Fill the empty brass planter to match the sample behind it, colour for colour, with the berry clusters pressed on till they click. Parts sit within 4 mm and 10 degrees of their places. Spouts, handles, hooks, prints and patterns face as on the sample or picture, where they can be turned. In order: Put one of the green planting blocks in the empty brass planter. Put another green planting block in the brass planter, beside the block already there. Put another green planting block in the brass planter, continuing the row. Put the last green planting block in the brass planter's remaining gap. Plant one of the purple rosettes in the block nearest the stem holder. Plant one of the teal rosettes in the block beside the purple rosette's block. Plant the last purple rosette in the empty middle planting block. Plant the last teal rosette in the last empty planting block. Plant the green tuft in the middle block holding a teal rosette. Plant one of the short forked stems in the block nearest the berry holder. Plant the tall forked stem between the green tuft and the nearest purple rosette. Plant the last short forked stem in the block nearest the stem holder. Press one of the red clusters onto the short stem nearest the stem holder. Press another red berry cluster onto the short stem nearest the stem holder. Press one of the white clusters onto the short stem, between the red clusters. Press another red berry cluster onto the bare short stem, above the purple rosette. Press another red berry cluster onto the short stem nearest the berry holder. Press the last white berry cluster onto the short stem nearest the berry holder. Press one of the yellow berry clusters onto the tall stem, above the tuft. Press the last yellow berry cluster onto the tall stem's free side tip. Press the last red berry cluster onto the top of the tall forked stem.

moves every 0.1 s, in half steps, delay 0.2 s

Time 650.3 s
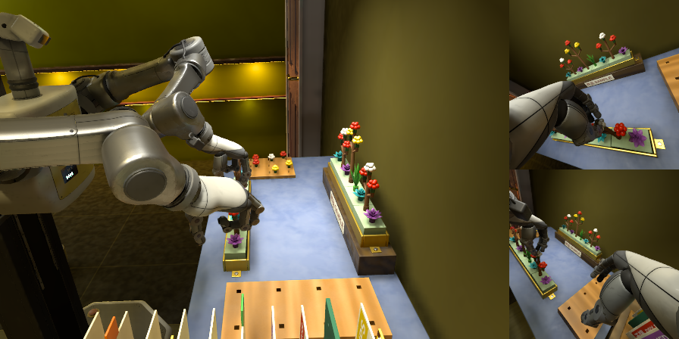C525 R482589384494594533592492539068t512509634i526593636m507593635r489543571e378530335 L482603448500600501413500450014t516464634i526434635m507434635r489457571e453535523

Lt501497500i500504500m500504500
Lt501494500i500505500m500505500
Li500506500m500505500
Lt501495500i499506500m500505500
Lt500499499i499507499m500500499
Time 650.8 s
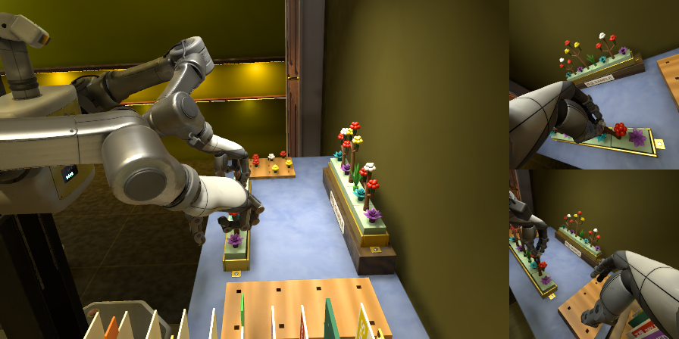C525 R482589384494594533592492539068t512509634i526593636m507593635r489543571e378530335 L482603448500600501413500450008t516462635i526438636m507437636r489457571e453535523

Lt501495499i499502499m500502499
Lt501491497i499502498m500503498r500500498
Lt501492498i500500499m500503499r500500497
L496502502500504500500t501493498i499503499r500500497
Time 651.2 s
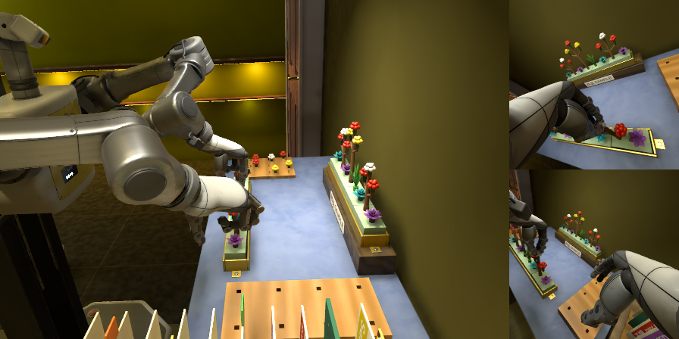C525 R482589384494594533592492539068t512509634i526593636m507593635r489543571e378530335 L482603448500600501413500450007t516462635i526440636m507438635r489457571e453535523

L496506502500508500500r500500497
L498514502r500499497
L498520502
L498526502
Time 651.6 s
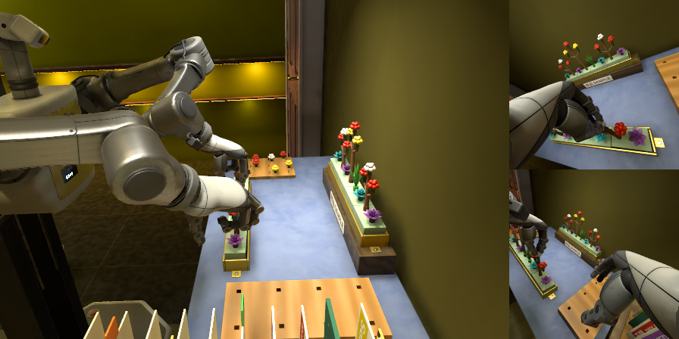C525 R481589385494594533592492539068t512509634i526593636m507593635r489543571e378530335 L482603448500600501412501453005t517461635i525441635m507438635r489456567e453535523

L498530502t501493498
L498530504t501493498r500500499
hold
hold
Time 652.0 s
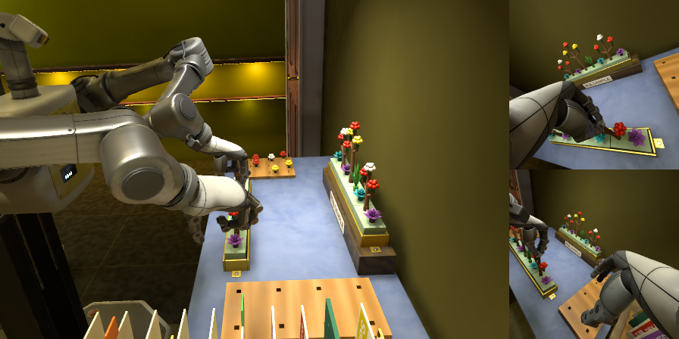C525 R481589385494594533592492539068t512509634i526593636m507593635r489543571e378529336 L482604448501600500412501453006t517461635i525441635m507438635r489455565e453536523

hold
L496520502t501490498i499503499m500504499
L496510502t501490498r500500501
L498502502t501490498r500500502e498496498
L498494504t501493498i500503499m500504499r500500501
